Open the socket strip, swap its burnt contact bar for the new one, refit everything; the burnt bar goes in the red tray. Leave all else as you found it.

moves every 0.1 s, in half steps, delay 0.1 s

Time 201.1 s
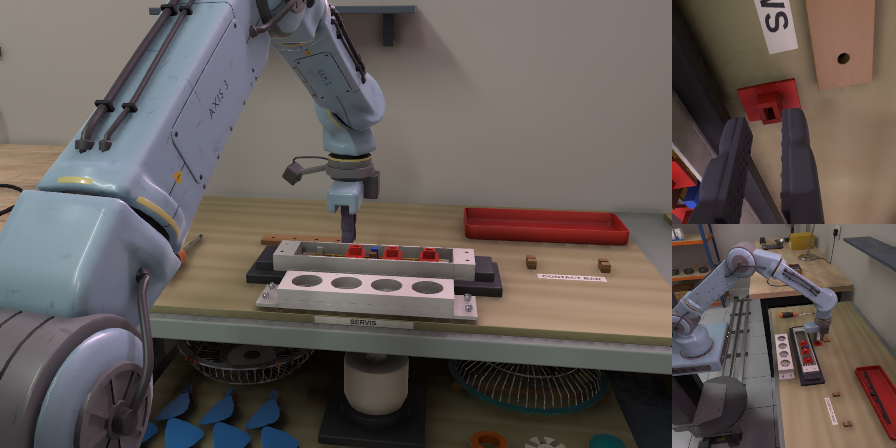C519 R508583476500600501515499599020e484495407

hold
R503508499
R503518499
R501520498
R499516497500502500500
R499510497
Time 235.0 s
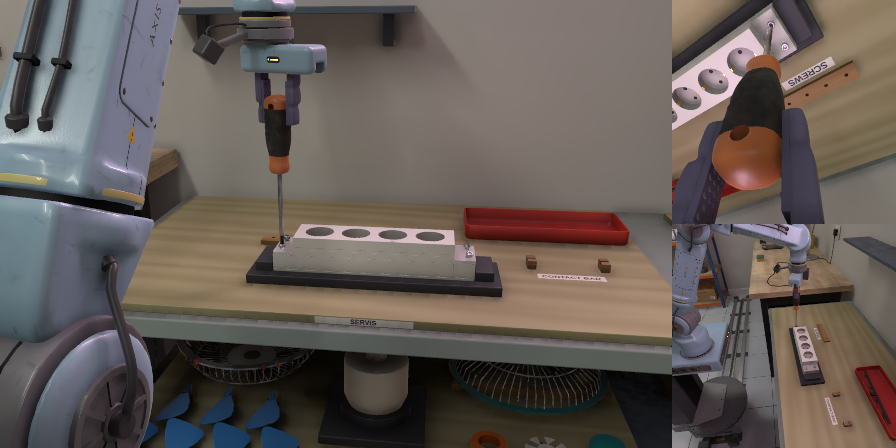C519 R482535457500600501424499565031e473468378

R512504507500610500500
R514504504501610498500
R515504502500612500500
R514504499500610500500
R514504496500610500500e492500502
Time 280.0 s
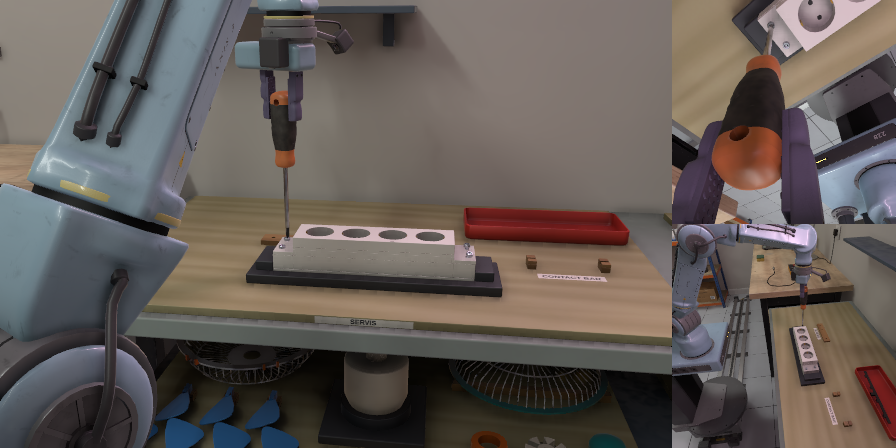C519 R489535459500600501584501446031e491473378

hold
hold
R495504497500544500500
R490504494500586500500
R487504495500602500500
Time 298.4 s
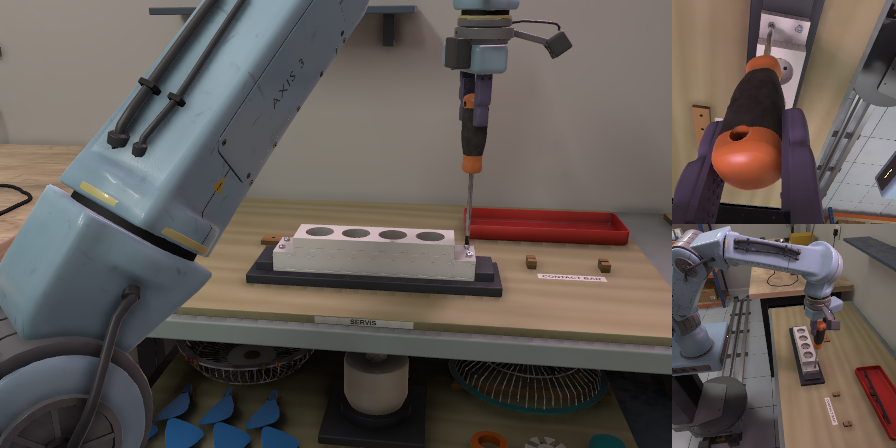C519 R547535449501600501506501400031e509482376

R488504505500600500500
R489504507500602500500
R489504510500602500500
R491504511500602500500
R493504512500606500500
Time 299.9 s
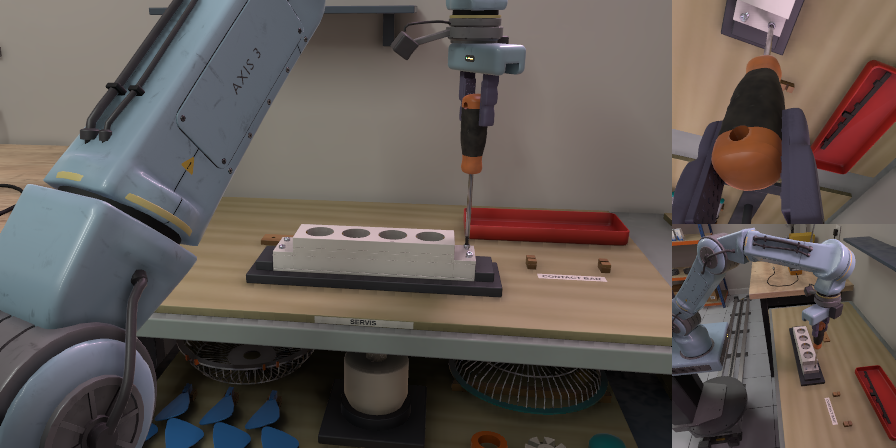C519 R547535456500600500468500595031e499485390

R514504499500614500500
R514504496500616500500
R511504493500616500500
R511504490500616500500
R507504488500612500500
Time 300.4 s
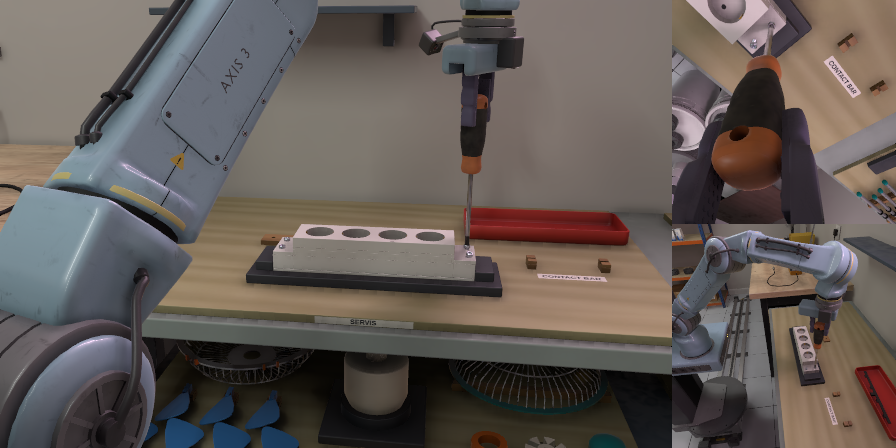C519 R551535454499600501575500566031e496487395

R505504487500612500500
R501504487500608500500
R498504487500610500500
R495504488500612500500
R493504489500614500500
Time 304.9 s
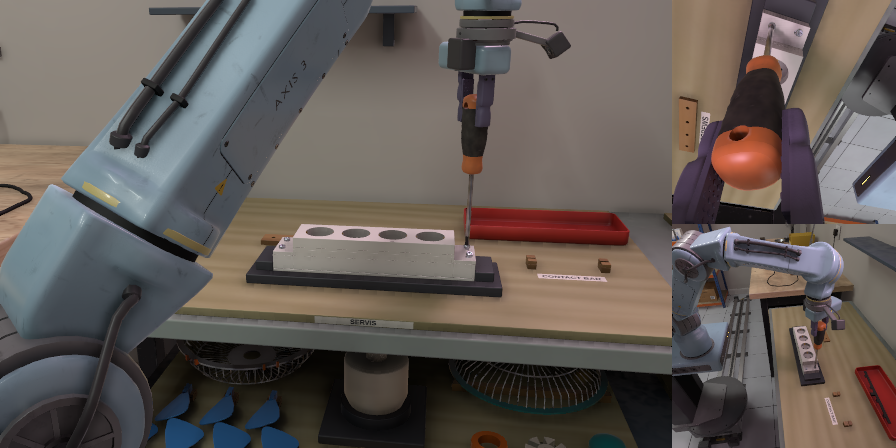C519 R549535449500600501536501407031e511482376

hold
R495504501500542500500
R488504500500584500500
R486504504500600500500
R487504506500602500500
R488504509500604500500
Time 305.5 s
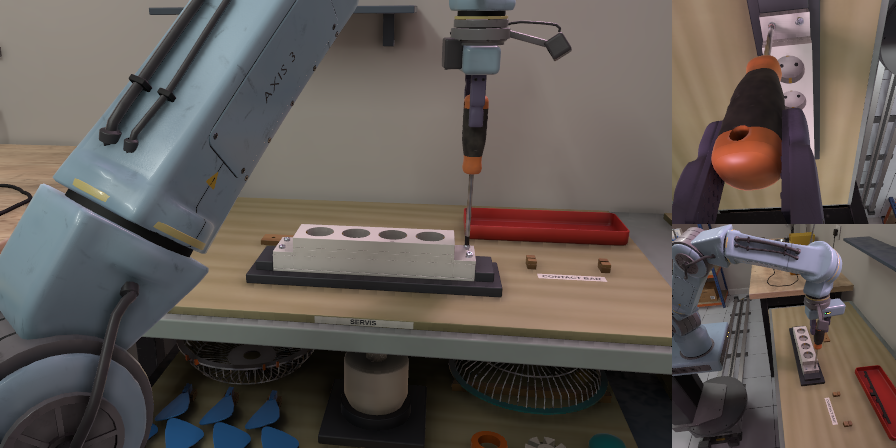C519 R547535449501600501478501402031e507481378

R489504510500604500500
R491504511500604500500
R493504512500604500500e489504514
R495504513500606500500
R498504515502608501500
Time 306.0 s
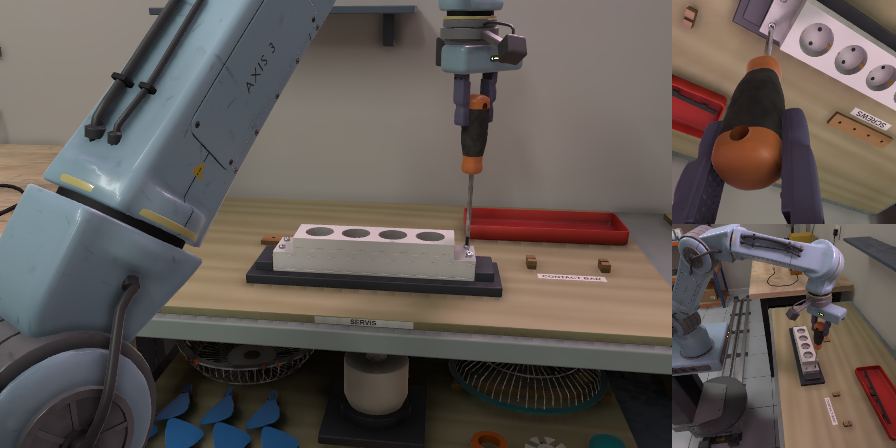C519 R544535451501600500411501454031e503481381

R502504515500606500500
R504504516500610500500
R508504514500612500500
R509504512500610500500
R511504509500612500500
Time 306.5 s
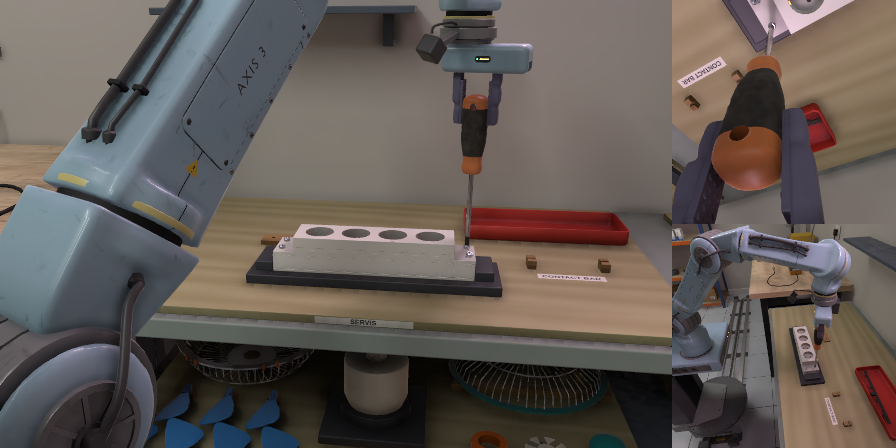C519 R545535455500600500419500559031e500484389

R512504507501614498500
R514504504500616500500
R515504502500614500500
R514504499500614500500
R514504496500616500500
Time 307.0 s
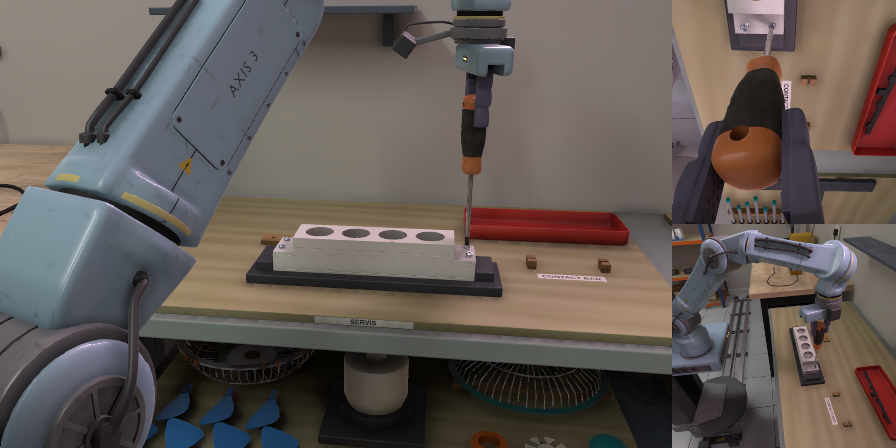C519 R549535456499600501512500599031e498487393

R511504493500614500500
R511504490500616500500
R507504488500612500500
R504504489500610500500
R501504487500608500500
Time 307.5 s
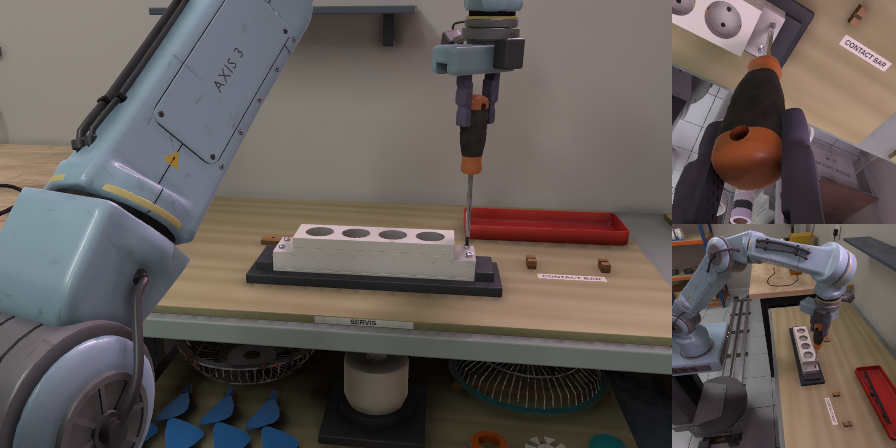C519 R551535453499600501593500537031e494488396

R498504487500608500500e480494507
R495504488500612500500e477496507
R493504489500612500500e472498511
R490504489500614500500
R488504493500614500500
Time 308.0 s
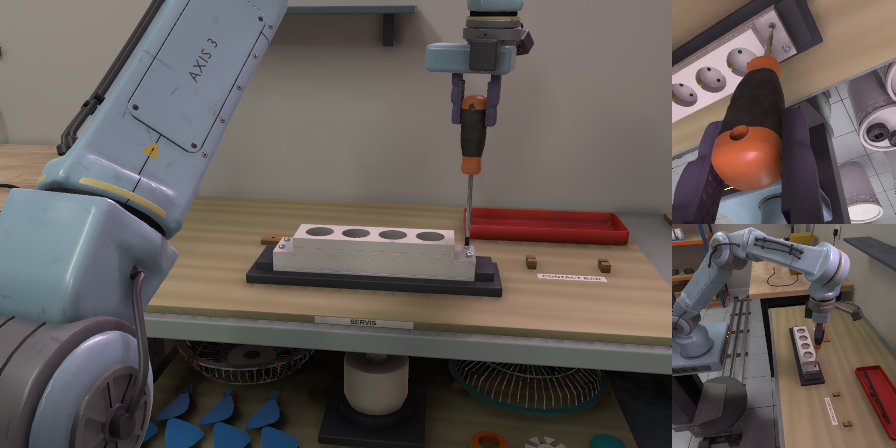C519 R551535450500600502586501449031e488487398

R489500496499598502500
R492494498500554500500
R497488501500500500500
R507488504500440500500
R513496505500402500500
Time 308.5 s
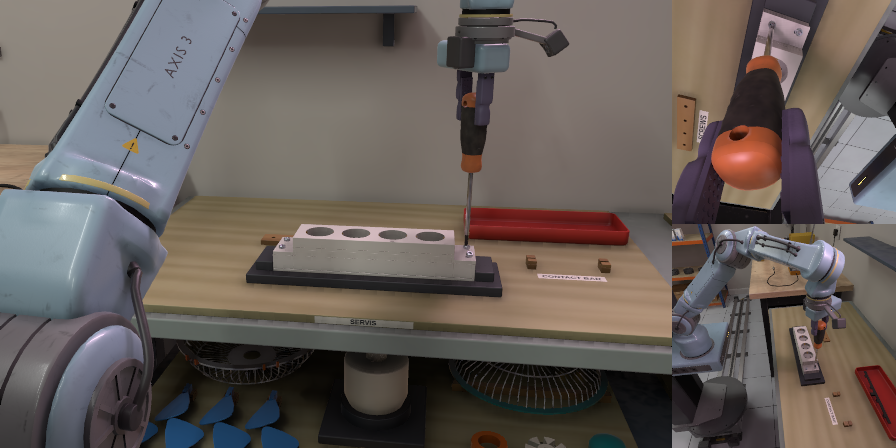C519 R549534449500600501546501411031e485487400

R512498507500390500500
R509500512500388500500
R508500514500390500500
R504500514500390500500
R499498513499392502500
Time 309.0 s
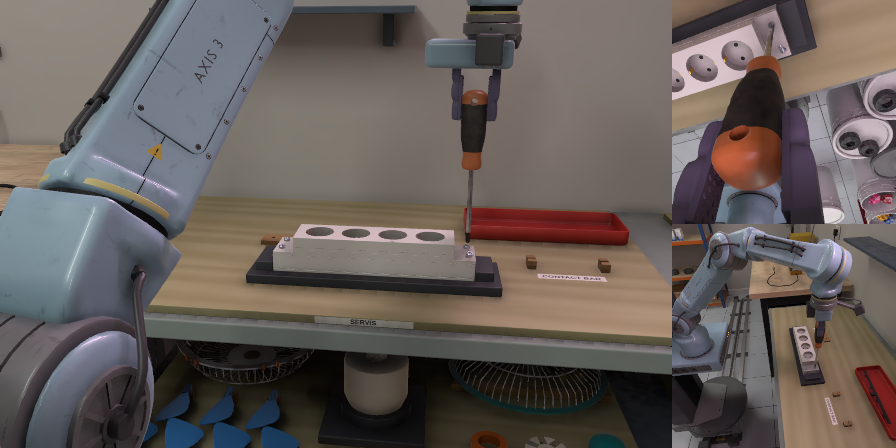C519 R552534452500600501600500494031e493487396

R499500513499392502500
R497502512500392500500
R493500512500394500500
R488498512500392500500
R488500509500390500500
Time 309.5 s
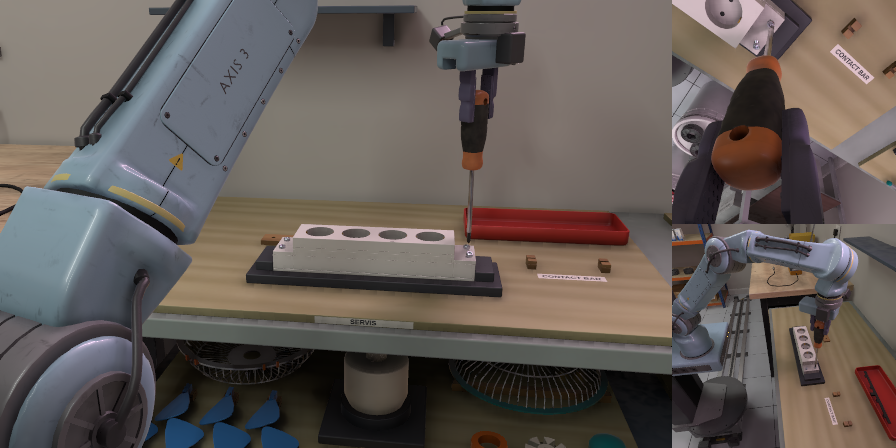C519 R550534455500600501557500582031e497488394

R485500505500388500500
R486500501500388500500
R485500498500386500500
R486500496500388500500
R487500495500390500500
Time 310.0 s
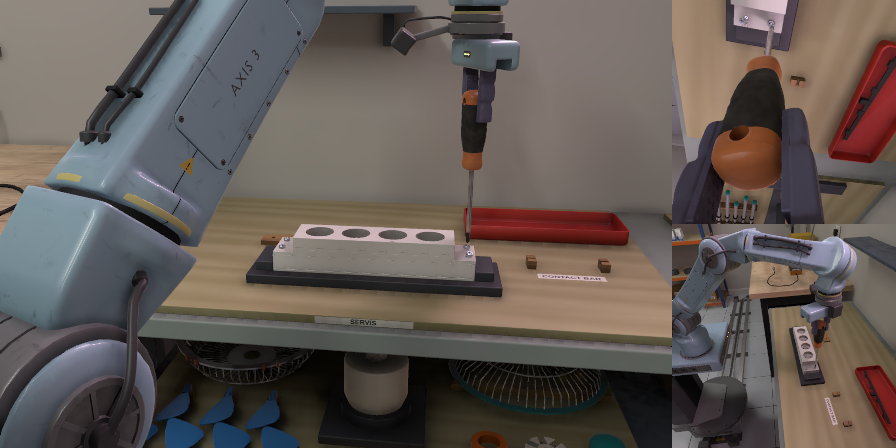C519 R547534456500600501465499594031e499485391

R490498489500392500500
R491498488500392500500
R494500487500392500500
R495500488500394500500
R498500487500394500500
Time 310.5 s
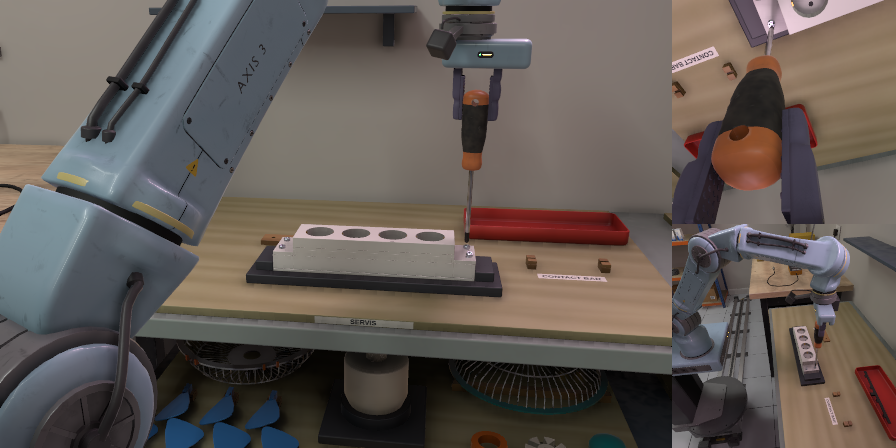C519 R544534454500600500402500518031e501482385

R503500488500396500500
R505498487500396500500
R507498488500398500500
R509500489500398500500
R510500492502400501500
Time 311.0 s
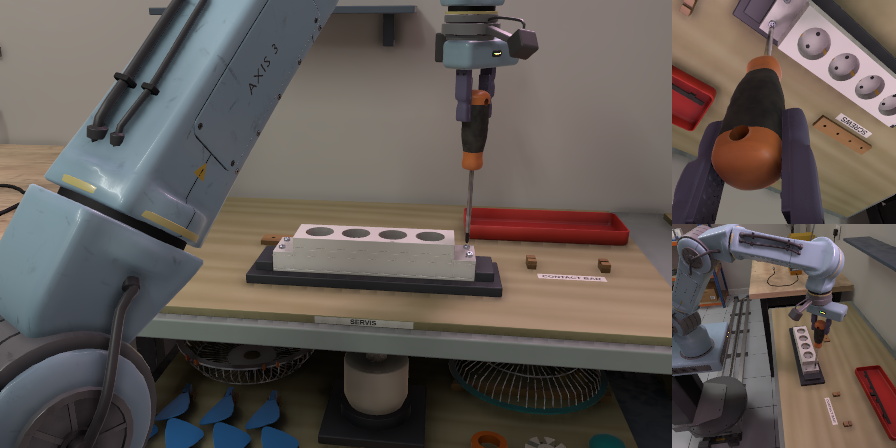C519 R545534450501600500438501421031e505480379

R511500493502400501500
R512500495500400500500
R513500498500402500500e526512492
R511504502500422500500e525512494
R507510500500460500500
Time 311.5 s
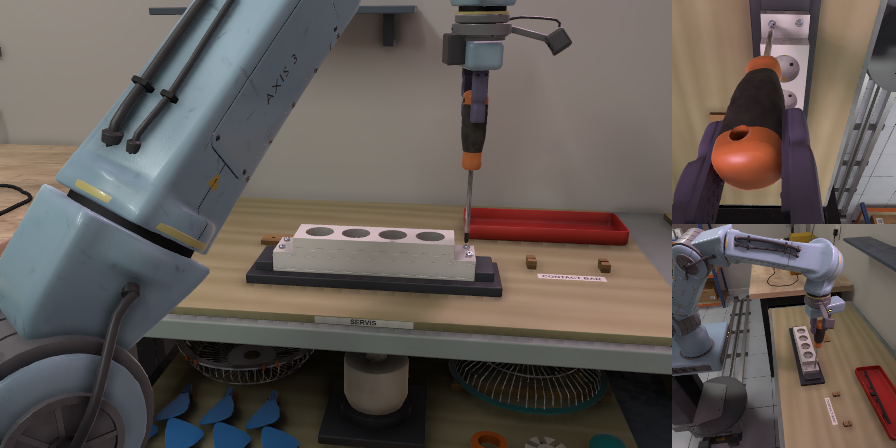C519 R548534449501600501519501402031e510482376

R500512500
hold
hold
hold
R495504501500542500500
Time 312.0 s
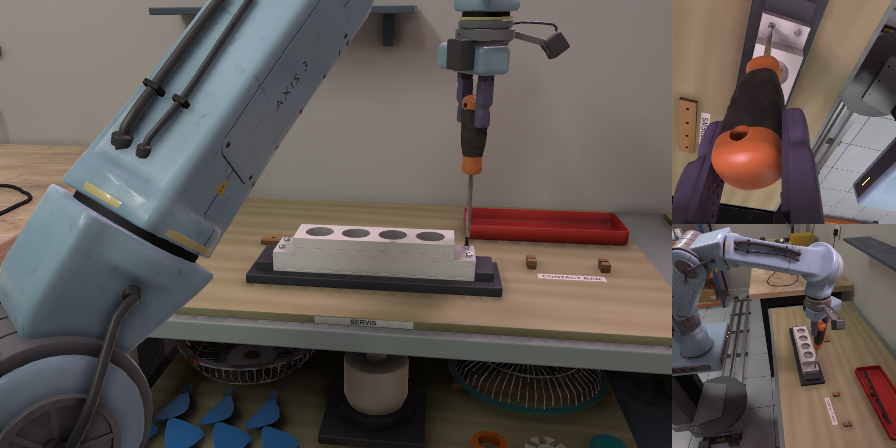C519 R549535449501600501536501407031e511482376

R490504501500584500500
R486504504500598500500
R487504506500602500500
R488504509500604500500
R489504510500604500500
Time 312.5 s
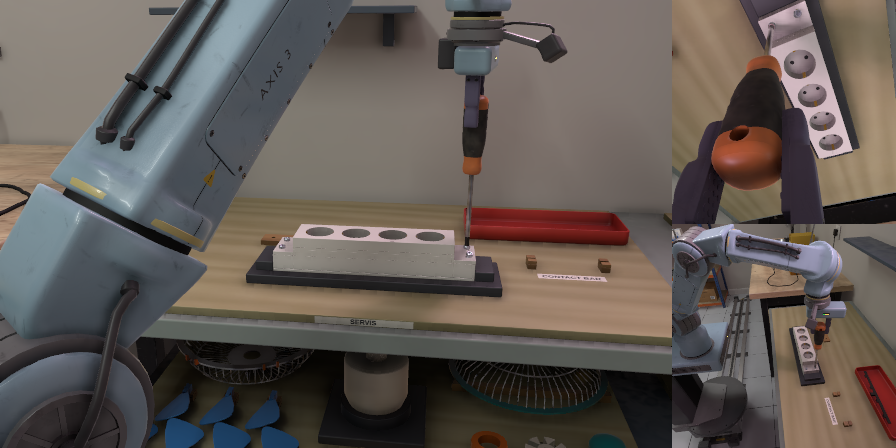C519 R546535450501600500451501413031e506481378

R491504511500606500500
R493504512500604500500
R494504515500606500500
R498504515500606500500
R502504515500606500500
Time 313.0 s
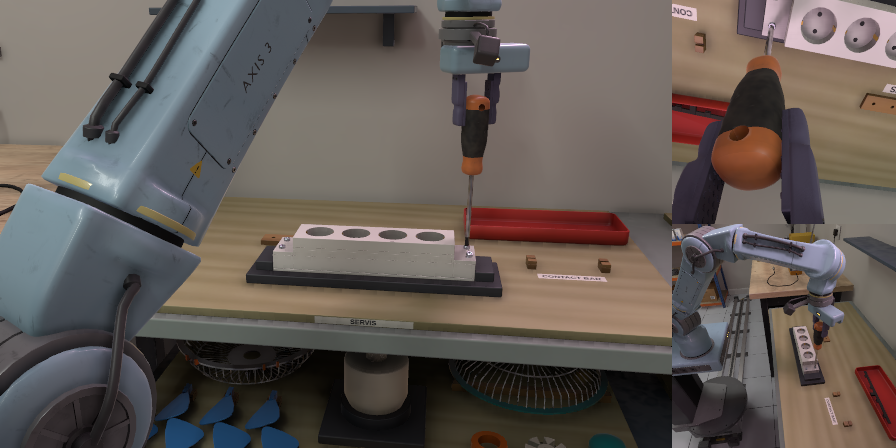C519 R544535453500600500400500492031e501481384

R505504515502610501500
R506504513500610500500
R508504514500610500500
R510504511500612500500
R512504507501614498500
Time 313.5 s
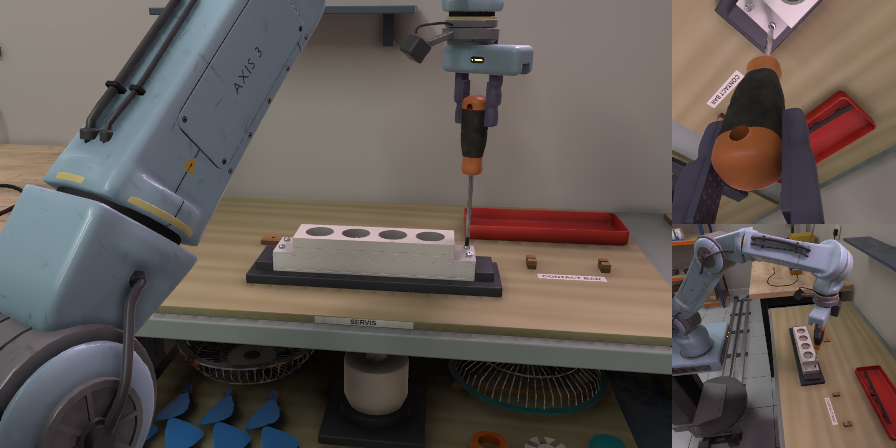C519 R546535456499600500442500581031e499485390

R513504505501614498500e499510513
R515504502500616500500e499512513
R517504499502616501500e496510514
R514504496500614500500e490506513
R511504493500614500500
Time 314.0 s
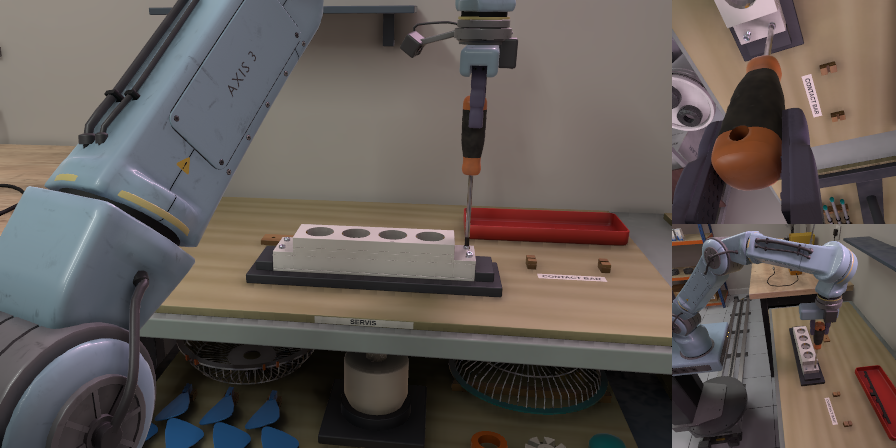C519 R550535456499600501543500590031e498487394

R511504490500614500500
R507504488500612500500
R504504489498612499500
R501504487498612499500
R498504487500610500500
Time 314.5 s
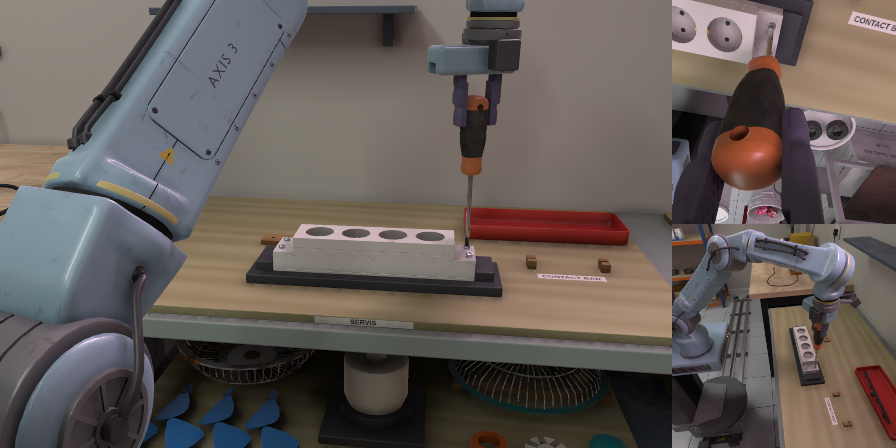C519 R551536453499600501598500518031e494487396

R495504488500608500500
R493504489498614499500
R489504491498614499500
R486504492500616500500
R489500496500596500500
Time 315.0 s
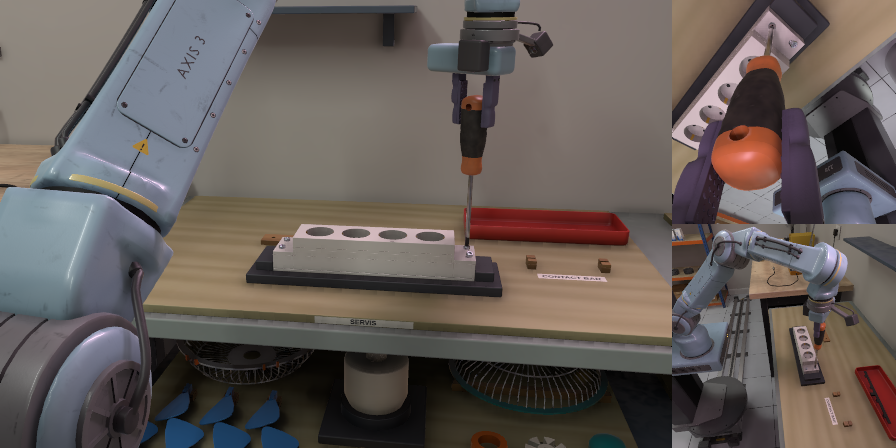C519 R550536449500600501557501418031e485487400

R492492498500554500500
R500488500500498500500
R508490502500440500500
R512496507500402500500
R511498509500390500500
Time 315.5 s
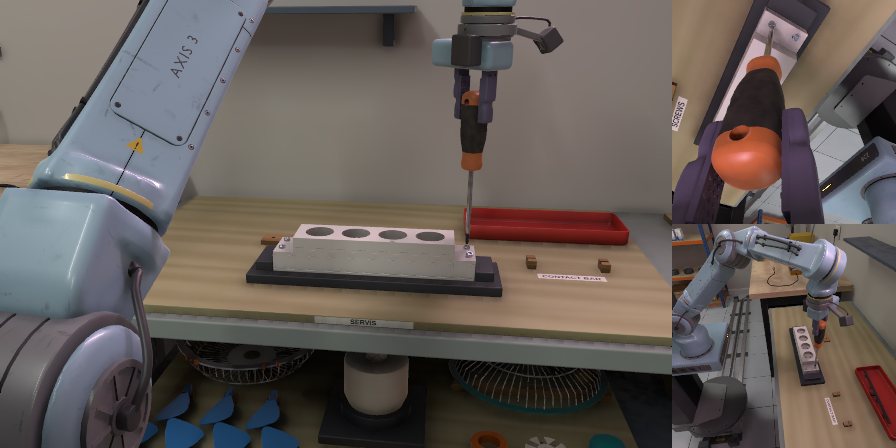C519 R550534450500600501571501430031e486487399

R508498510502390501500
R506500513499390502500
R505500515500392500500
R501500514500394500500
R497500512500392500500
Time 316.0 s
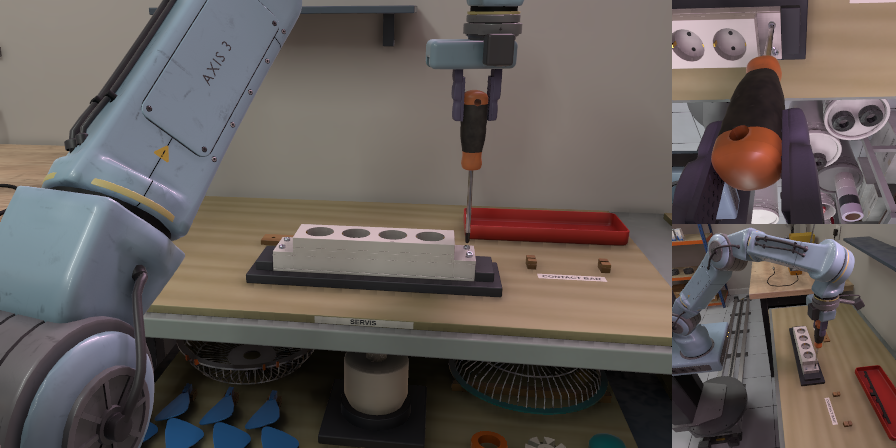C519 R551534453500600501597500526031e494487396

R495500513500394500500
R493500512500394500500
R490500508500394500500
R488500509500390500500
R487500506500388500500
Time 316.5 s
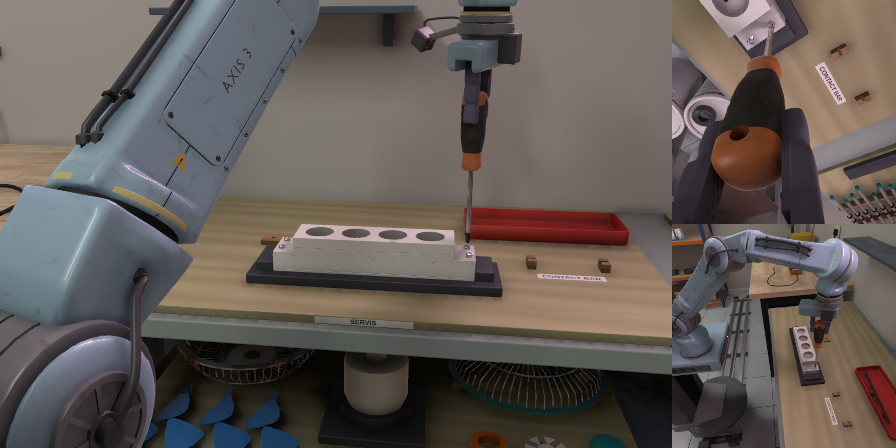C519 R549534456500600501529499596031e497487393

R485500502500386500500
R485498498500390500500
R486498496500388500500
R488500493500390500500
R489500491500390500500
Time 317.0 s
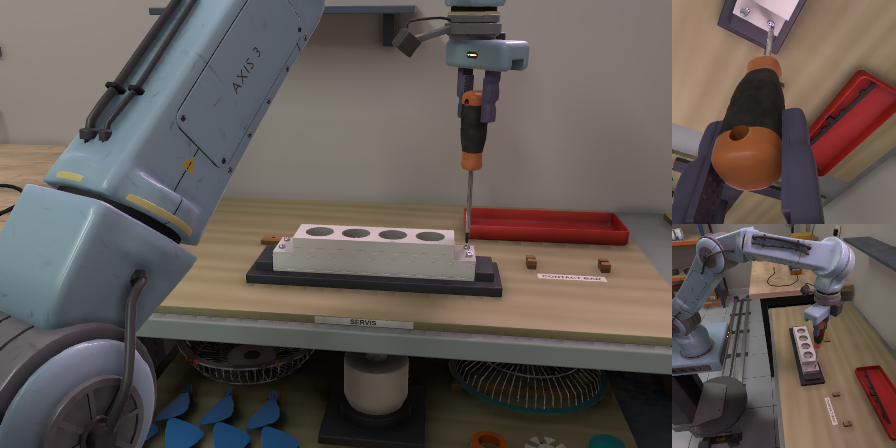C519 R545534456500600501430499571031e499484389

R490500489500392500500
R495500488500392500500
R496498486500392500500
R499498486500394500500
R501500487500396500500
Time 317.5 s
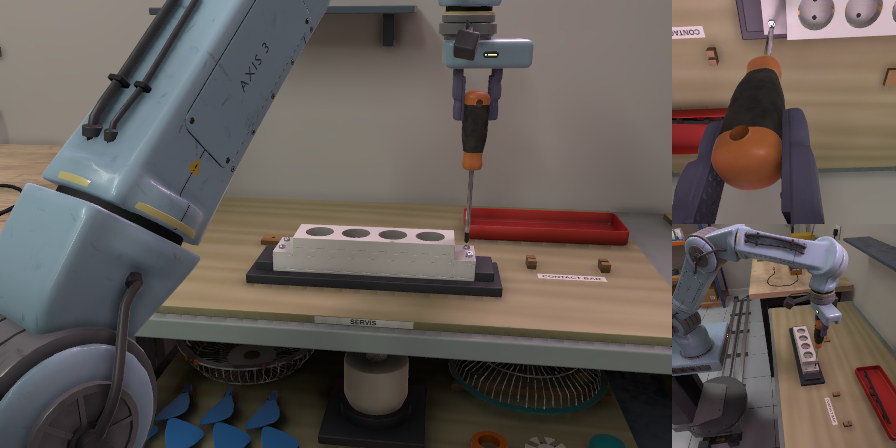C519 R544534452500600500402500478031e502481383

R504500489501396498500e520496475
R507500488501398498500
R509498489500398500500
R510500492499400502500
R511502493499400502500
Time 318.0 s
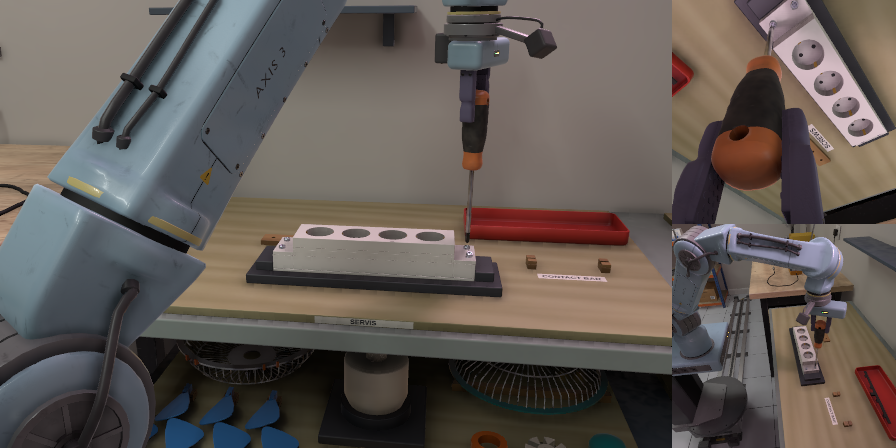C519 R546534449501600500463501407031e507481378

R512500495502400501500
R512500500502400501500
R512504500500422500500
R507510500500460500500
R500510500
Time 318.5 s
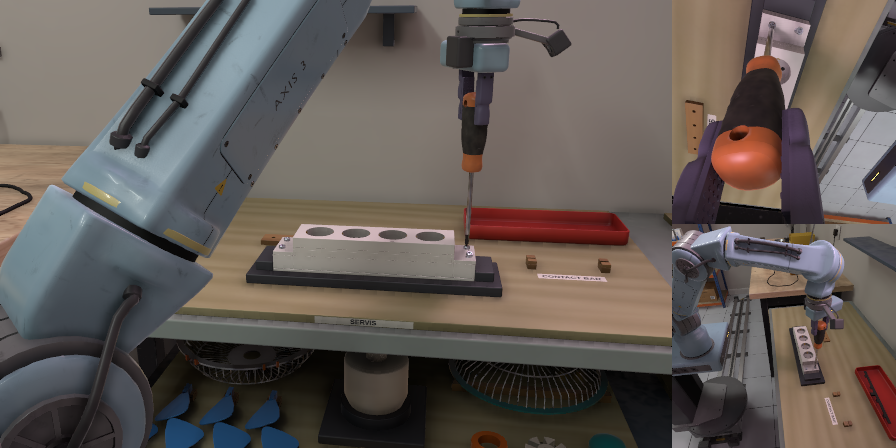C519 R549535449500600501535501406031e511483376

R499506502
hold
hold
R496502500500540500500
R488502500500582500500
R486502504500598500500
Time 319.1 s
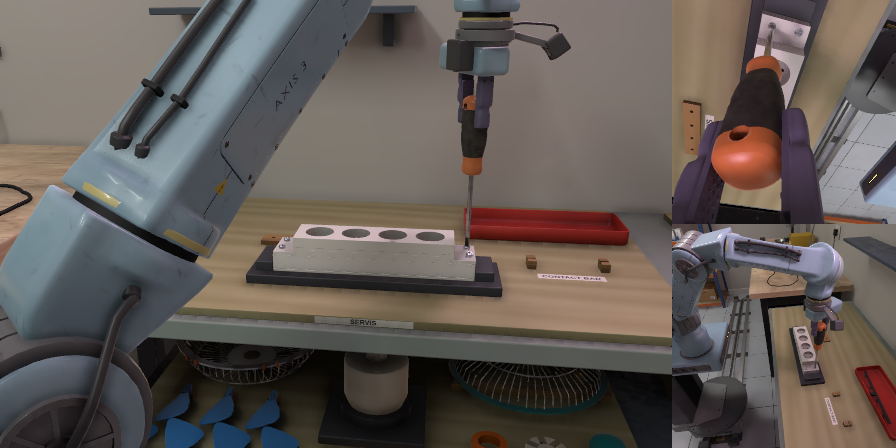C519 R548535449500600501516501401031e509482377

R488502505500598500500
R489502507500594500500
R489502507500598500500
R491502511500598500500
R493502512500596500500
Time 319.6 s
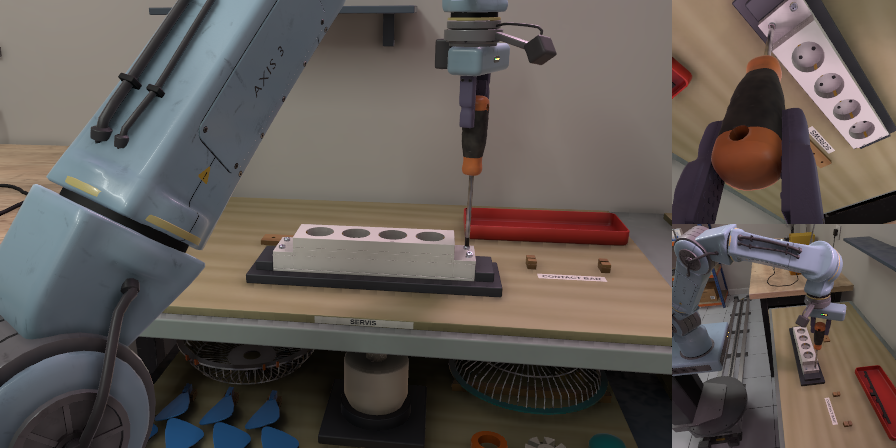C519 R545536450501600500431501428031e504480380

R495502513500596500500
R497502512502590501500
R499502509502558501500
hold
hold
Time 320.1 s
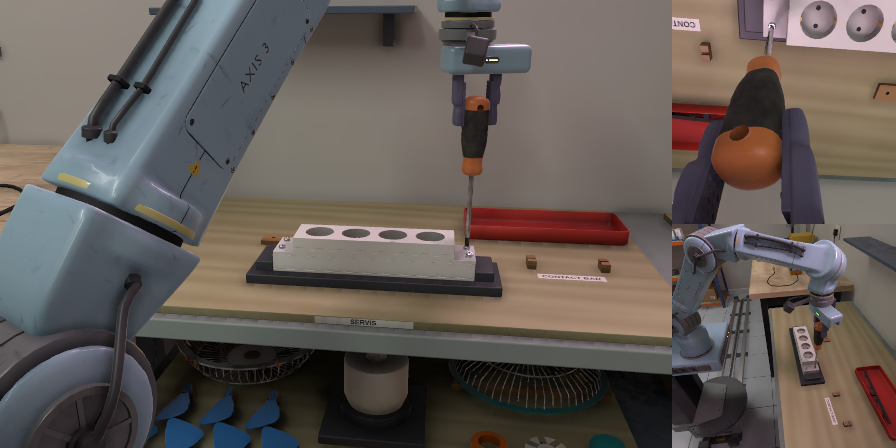C519 R544536453501600500401501489031e501481384

R499502502502502501500
hold
hold
R501502505502530501500e504502500
R502502508502560501500
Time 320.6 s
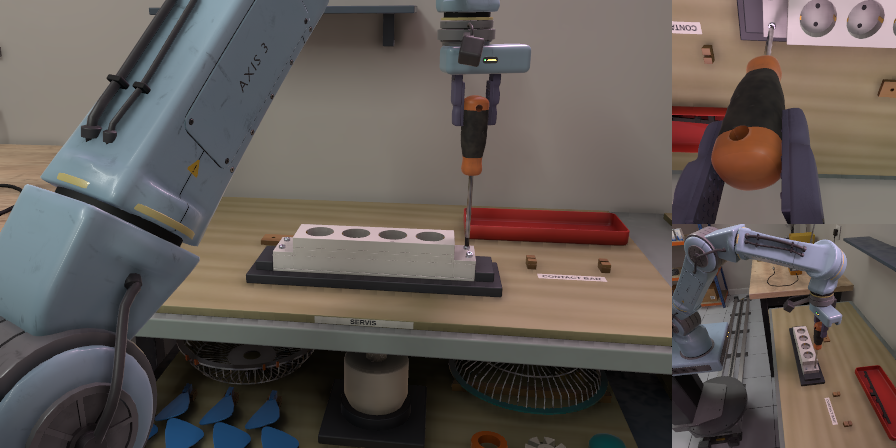C519 R544536453501600500400501492031e501481384

R504502509502570501500
R504502509502566501500
R503502507502542501500
R500502504502518501500
hold
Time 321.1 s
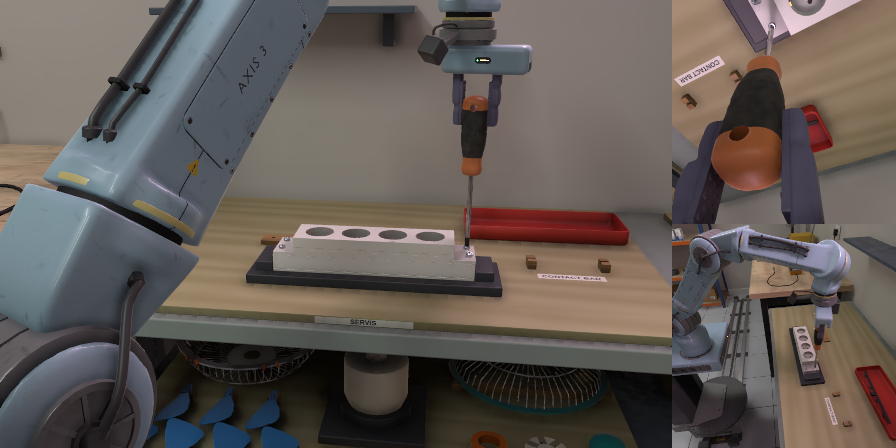C519 R544536454500600500408500540031e500483387

hold
hold
R502502504502532501500
R505502508502556501500
R504502505502544501500
hold
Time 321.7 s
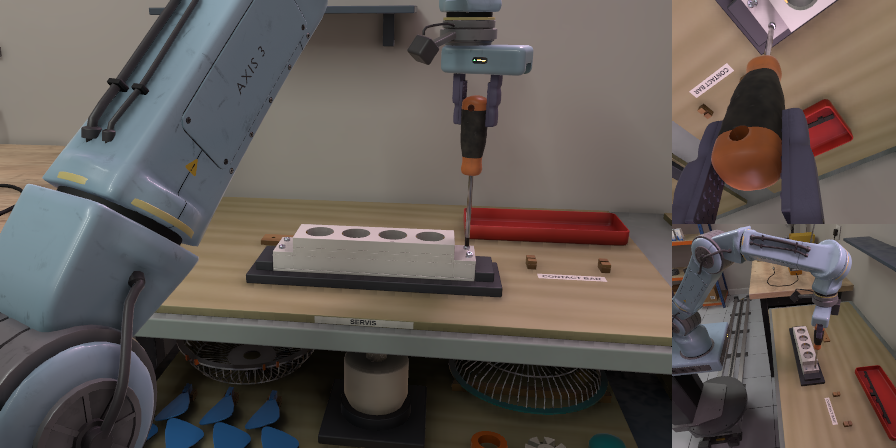C519 R545536455500600499420500560031e500484388

hold
R501502503
hold
hold
R500500500502498501500
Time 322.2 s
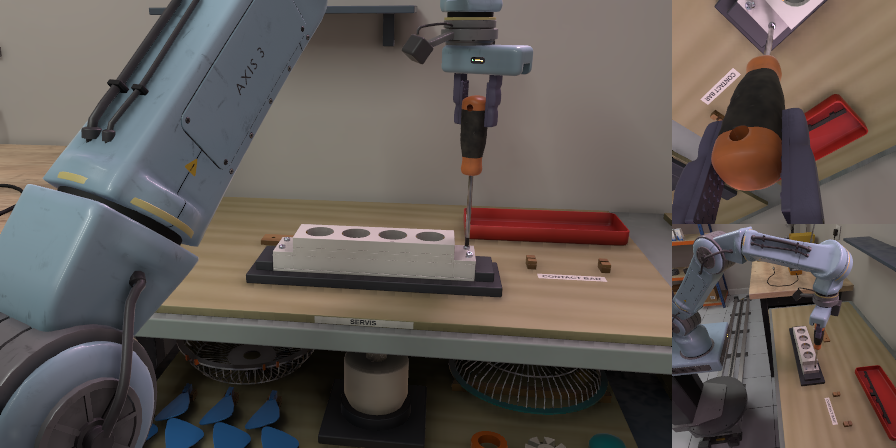C519 R545536455500600500422500562031e500484388

R498496499502488501500
R498486496502480501500
R497476493502472501500
R497480489500448500500
R494490483500420500500
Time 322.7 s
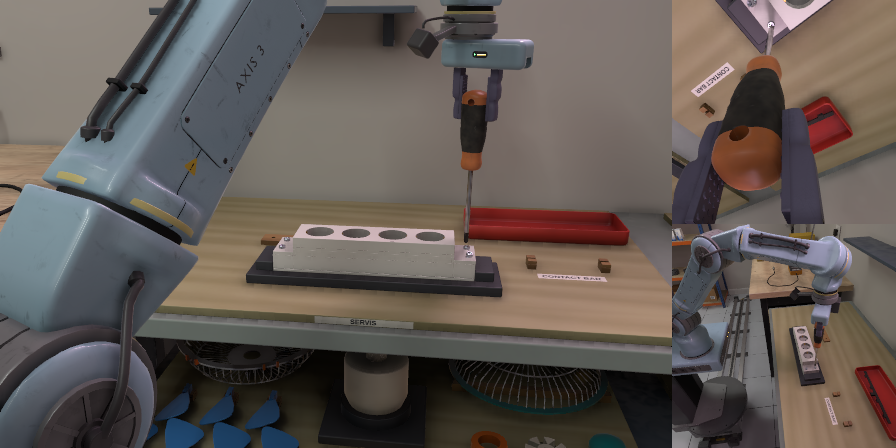C519 R545532454500600500412500547031e500482386

R494496478501402498500
R497498477501396498500
R499500478500396500500
R502500478500394500500
R506498478500396500500
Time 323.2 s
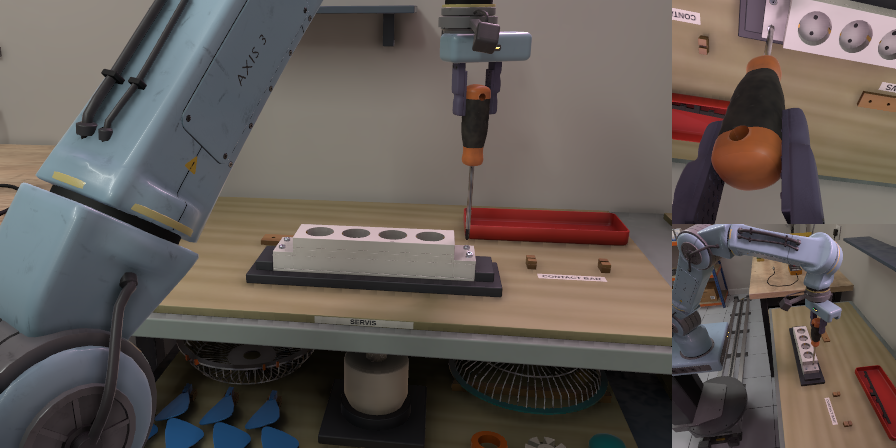C519 R544532449500600500410501456031e502478378

R507498481500396500500
R510500483500398500500
R510500483500396500500
R511500486500400500500
R511500490500408500500
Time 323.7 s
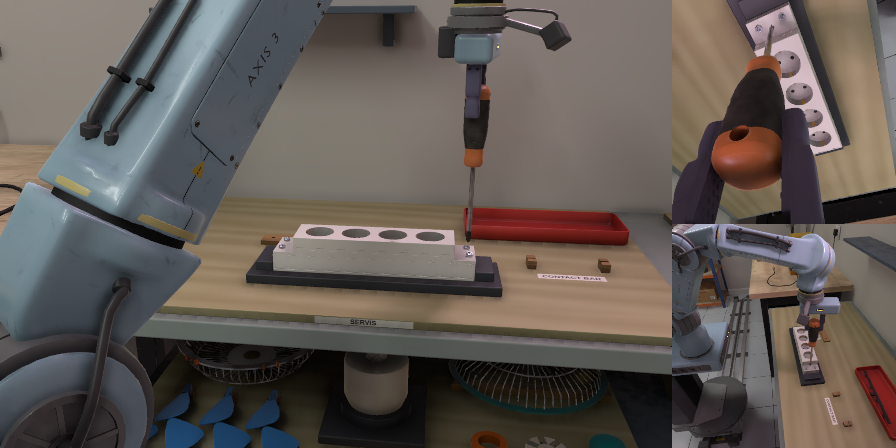C519 R546532443501600501487501401031e506477372

R510500492500428500500
R505502491499448502500
R501500494499472502500
R501500498500490500500
hold
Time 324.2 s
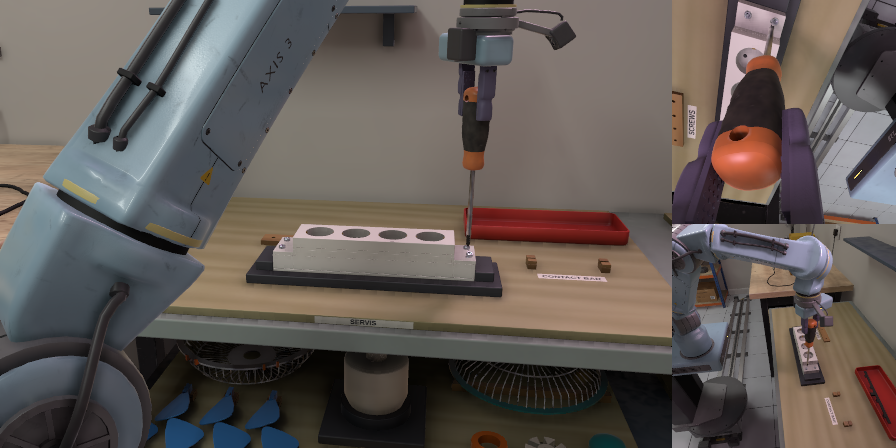C519 R548532441500600501536500407031e508477370

hold
R502504497500500500500e507502492
R507506492
R506508494
R501508498
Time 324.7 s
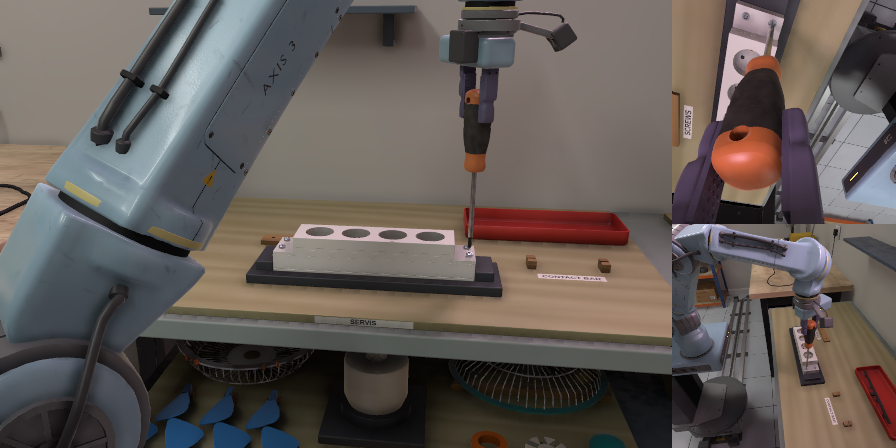C519 R549533441501600501537500407031e509477369

R498506499
R500504500
R500502500
hold
R500500500
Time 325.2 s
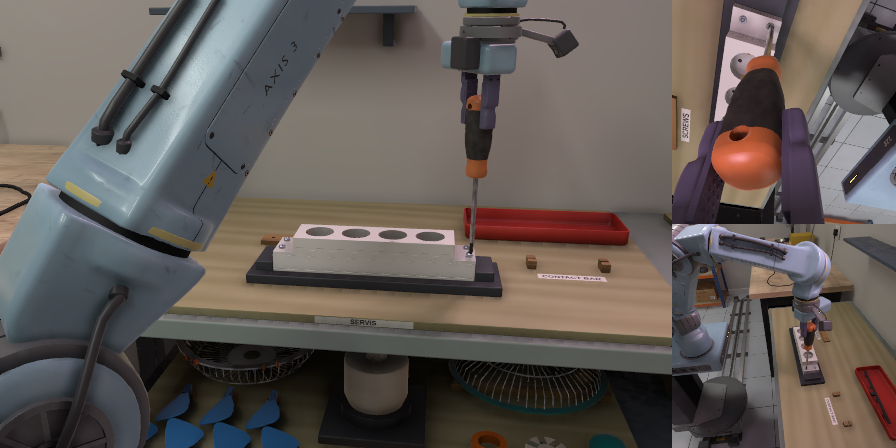C519 R548534440501600501537500407031e510478369

hold
hold
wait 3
R498502499
hold
R500500500500498500500
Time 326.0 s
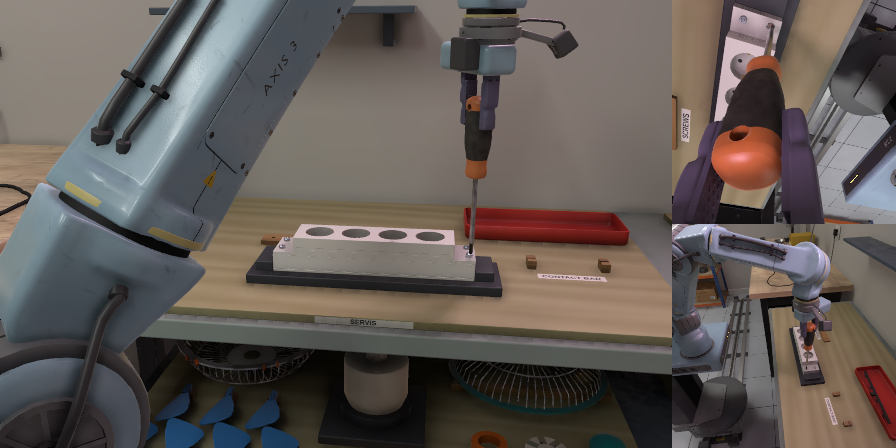C519 R548535440501600501537501407031e509477369

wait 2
R500502500
hold
R499502502
hold
R498502503
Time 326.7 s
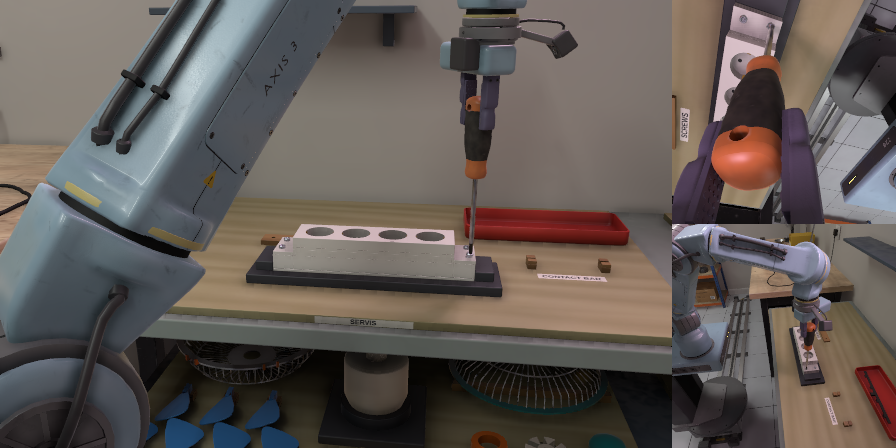C519 R548535441501600501537500407031e510477369

R498502503
R498502503
R498504503
R498504503
hold
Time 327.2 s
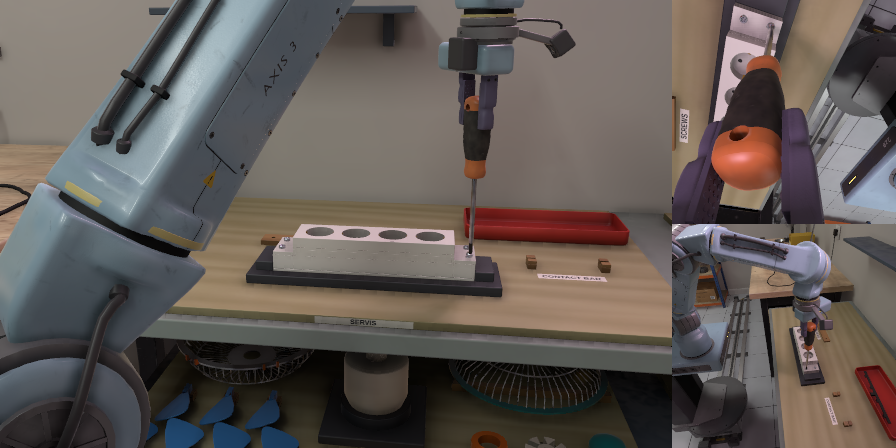C519 R548535441502600500537499407031e509478369

hold
hold
R498498503
R498494503
R500492500
hold
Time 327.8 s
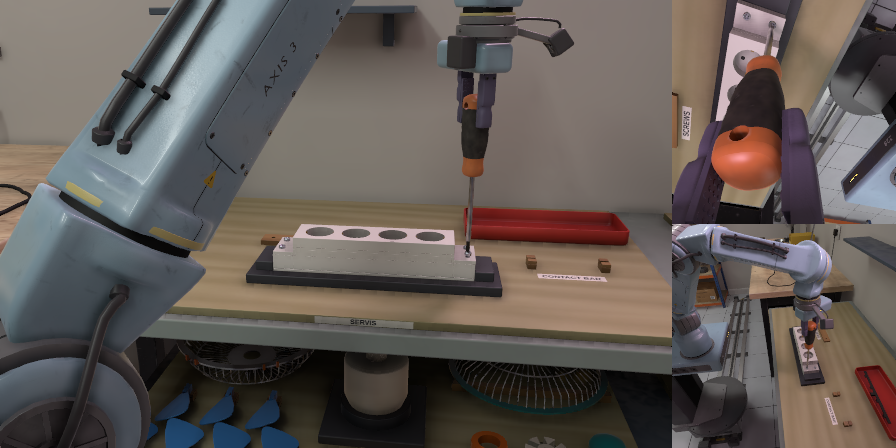C519 R548534441501600501537500407031e509478369

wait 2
R500500500
R500502500
R499508502
R500510500
R500508500
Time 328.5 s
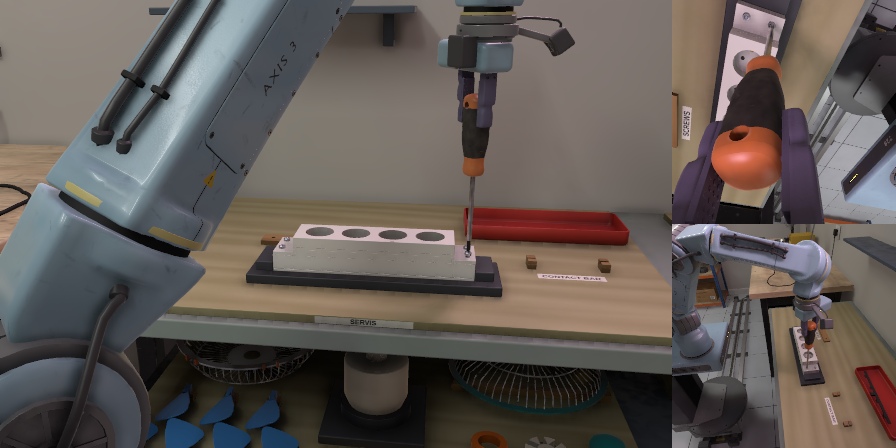C519 R548534441501600501537501407031e509478369

hold
hold
R496506500500542500500
R488506500500584500500
R486506504500600500500
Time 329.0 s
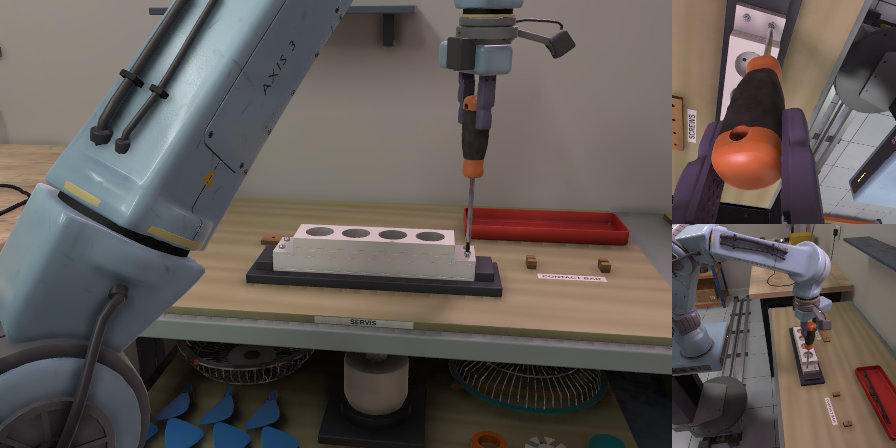C519 R547535441500600501517501401031e507476370

R488506505500602500500
R489506507500604500500
R489506510500602500500
R491506511500604500500
R495506513500606500500
